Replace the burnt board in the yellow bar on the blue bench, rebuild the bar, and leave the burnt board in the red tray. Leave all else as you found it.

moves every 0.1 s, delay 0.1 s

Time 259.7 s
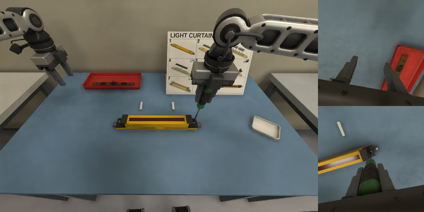C549 R537576323500600500595500470029e602523292 L401581362500600500502500600057e395519290 E498549

R500502501500559500500
R500502501500559500500
R500502501500558499500
R500502501500558499500
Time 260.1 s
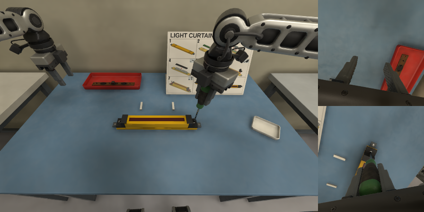C549 R537576323500600500538500408029e602521292 L401581362500600500502500600057e395519290 E498549

R500502501500558499500
R501502500500558500500e499497500
R501502500500558500500
R501502500500558499500
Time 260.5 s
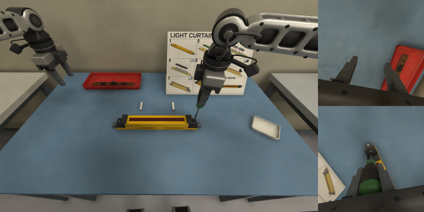C549 R537576324500600500455500411029e602520291 L401581362500600500502500600057e395520290 E498549

R501502500500559499500
R501502500500559499500e499495500
R501502500499558500500
R501502500499558500500
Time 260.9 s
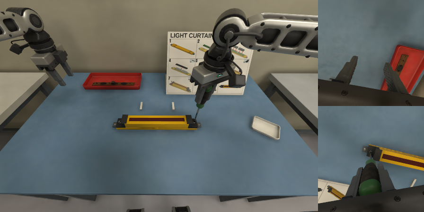C549 R537576324500600500401500488029e602519291 L401581362500600500502500600057e395520290 E498549

R501502499499558500500
R501502499500558500500
R501502499500554500500e500496499
R501499500499533500500
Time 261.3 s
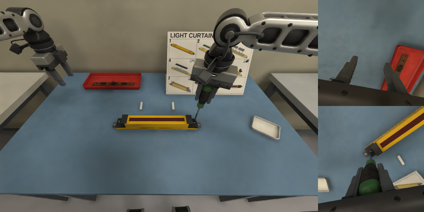C549 R537576324500600501419499558029e602518291 L401581362500600500502500600057e395520290 E498549

R500497500499510500500
R500496499
R500496499500496500500
R499498500500476500500
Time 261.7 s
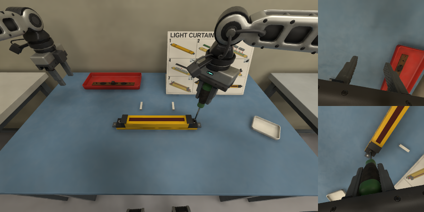C549 R537574324500600500429500571029e602517291 L401581362500600500502500600057e395519290 E498549

R499500501500454500500
R500500501500445500500
R500499500500444500500
R499500500500443500500e499500501
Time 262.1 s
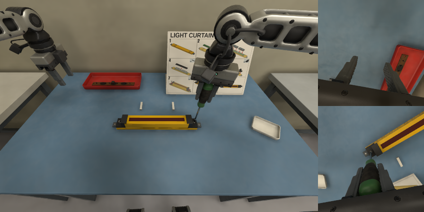C549 R537574324500600500400500503029e602519291 L401581362500600500502500600057e395519290 E498549

R499500500500443500500
R499500500500443500500
R499500499500443500500
R499500499500443500500
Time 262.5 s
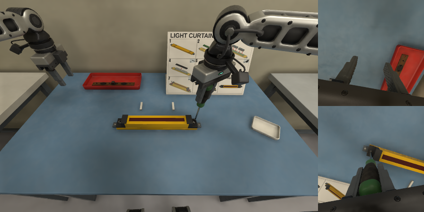C549 R537575324500600500433500426029e601520292 L401581362500600500502500600057e395520290 E498549

R500500499500443500500e501499499
R500500500500442501500
R500499500500443501500
R501500499500443500500
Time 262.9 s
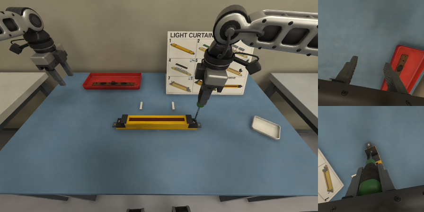C549 R537574324500600500502500400029e602521291 L401581362500600500502500600057e395519290 E498549

R500500499500443500500
R500500499500443500500
R501500499500443499500e500500500
R501499500500443500500
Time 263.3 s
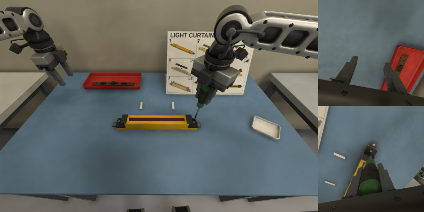C549 R537574323500600500577501436029e602522291 L401581362500600500502500600057e395519290 E498549

R500499500499442500500
R501500500500443500500
R501500500500443500500e502501499
R501500500500443500500
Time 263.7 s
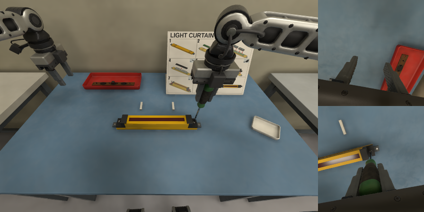C549 R537575323500600500596500528029e602523291 L401581362500600500502500600057e395520290 E498549

R500500500500447500500
R500500500500467500500
R500500500500488500500
hold
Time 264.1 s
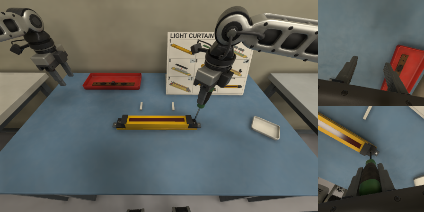C549 R537575323500600500571500571029e602524291 L401581362500600500502500600057e395520290 E498549

hold
R501502501500500500500
R501504501
R500504500
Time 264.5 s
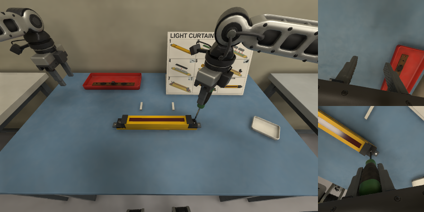C549 R537576323500600500570500571029e602525291 L401581362500600500502500600057e395520290 E498549

R500503500500503499500
R500502500500522499500e500497500
R500502500500544500500
R500502499500554500500
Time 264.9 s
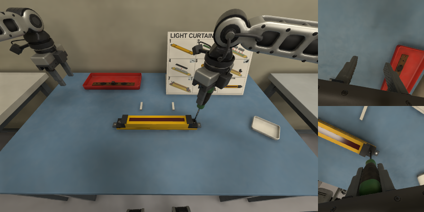C549 R537576323500600500589500545029e602524292 L401581362500600500502500600057e395520290 E498549

R500502500500555500500
R499502500500555500500e500498500
R499502500500556499500
R499502500500556499500
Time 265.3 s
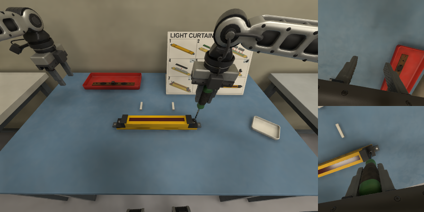C549 R537576323500600500590500455029e602523292 L401581362500600500502500600057e395520290 E498549

R500502501500555500500
R501502501500555500500e501497499
R500502501500556500500
R500502500501556499500
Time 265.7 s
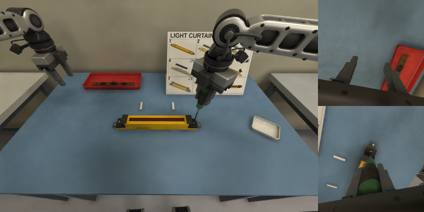C549 R537576324499600500538500407029e602522292 L401581362500600500502500600057e395520290 E498549

R500502500500556499500
R501502501500555500500
R501502501500555500500e499496500
R501502501500556499500
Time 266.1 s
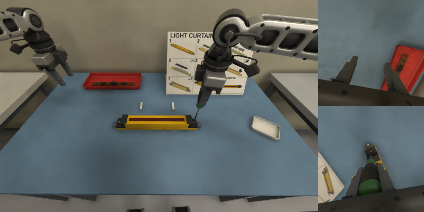C549 R537576324499600500458500409029e602522292 L401581362500600500502500600057e395520290 E498549

R501502501500556499500
R501502500500556499500
R501502500500556499500
R501502500500556500500e500495499
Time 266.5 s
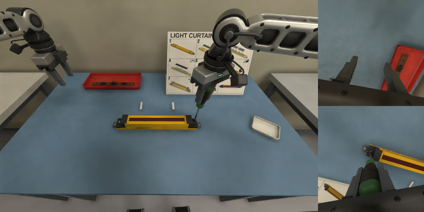C549 R537576324500600500402500480029e602521292 L401581362500600500502500600057e395519290 E498549

R502502500500556500500
R501502500500556500500
R501502500500553500500
R501502500500535500500
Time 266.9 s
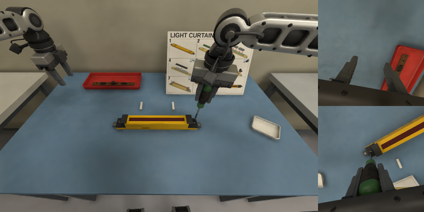C549 R537576324500600501414499551029e602519291 L401581362500600500502500600057e395519290 E498549

hold
hold
hold
R500499500499499500500
R500495500499495500500
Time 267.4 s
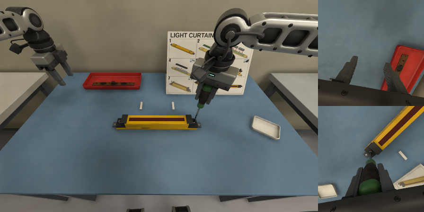C549 R537576324500600500416499555029e602519291 L401581362500600500502500600057e395519290 E498549

R500484500500495500500
R499474499500497500500
R497474500500494499500
R493478501500488500500
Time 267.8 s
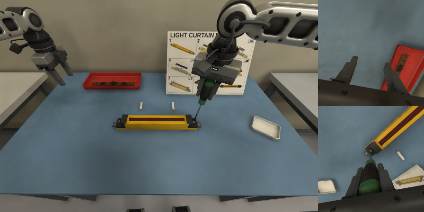C549 R537567324500600500412500547029e601516291 L401580362500600500502500600057e395519290 E498549

R486488502500476500500
R480496502500465500500e483497512
R474500502500457500500e480499514
R472501503500453500500e478499514
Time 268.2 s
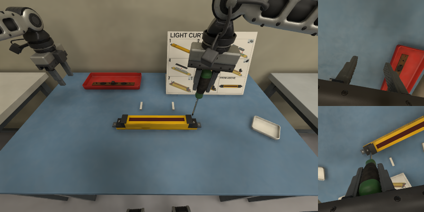C549 R529564325500600500400500500029e594515296 L401581362500600500502500600057e395519290 E498549

R471501503500451500500
R471500502500450501500
R471500502500450501500
R472501503500450500500
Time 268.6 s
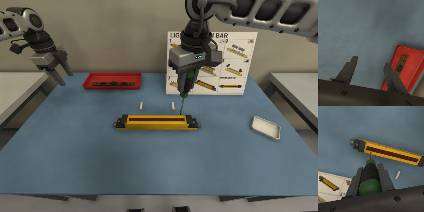C549 R518564326500600500420500439029e584516302 L401581362500600500502500600057e395519290 E498549

R472501503500450500500
R471500502500450501500
R471500502500450501500
R472500503500450500500
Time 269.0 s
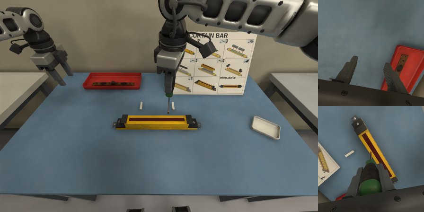C549 R503565327500600500493500400029e572517306 L401581362500600500502500600057e395519290 E498549

R472500503500450500500
R471500502500450501500
R471501502500450501500
R471501503501451500500
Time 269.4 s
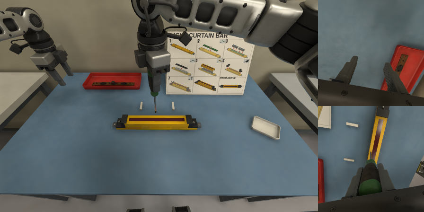C549 R492565329500600499556500417029e560519309 L401581362500600500502500600057e395519290 E498549

R471500503501451500500
R472500502500450500500
R472500502500450500500
R471500503500450501500
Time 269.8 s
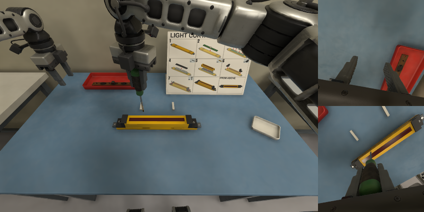C549 R480565330501600500597499477029e546519309 L401581362500600500502500600057e395519290 E498549

R471500503500450501500
R472500502500450500500
R473500502500452500500
R474500502500455500500
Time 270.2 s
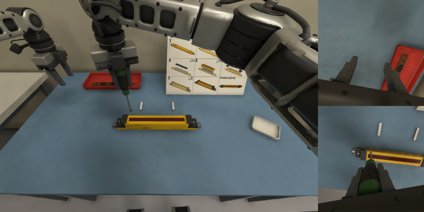C549 R466565331500600499582500557029e533520306 L401581362500600500502500600057e395519290 E498549

R480500502501465501500
R487500501501477501500
R494500501500488500500
hold
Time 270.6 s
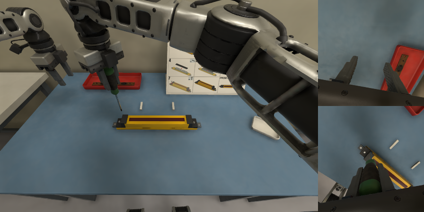C549 R460565332500600500556500583029e525519304 L401581362500600500502500600057e395519290 E498549

hold
hold
hold
hold
R496505488500501500500
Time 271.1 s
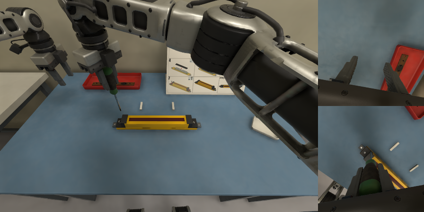C549 R460565332500600500555500584029e525519304 L401581362500600500502500600057e395519290 E498549

R493512478500502500500
R495518481
R498519491
R499513497
